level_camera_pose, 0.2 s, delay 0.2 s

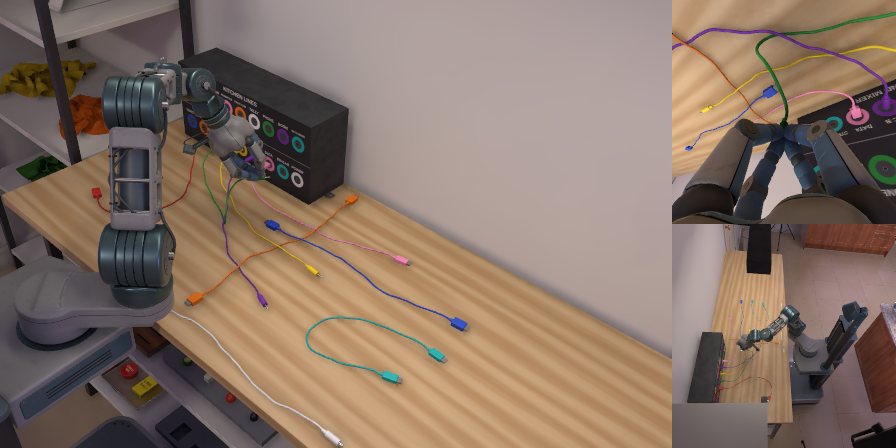R -143 877 1312, 47 88 11, 43 -34 84, 5, tips 0 -14 158, 13 0 159, 0 11 157, -8 0 158. Base. Camera 1026, 3 62 79, 100 -5 0
R464719578547588511543466584005t500500500i500500500m500500500r500500500 B500500500

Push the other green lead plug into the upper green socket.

R459715589541588525516466593000t500511494i484500491m500486492r514500492
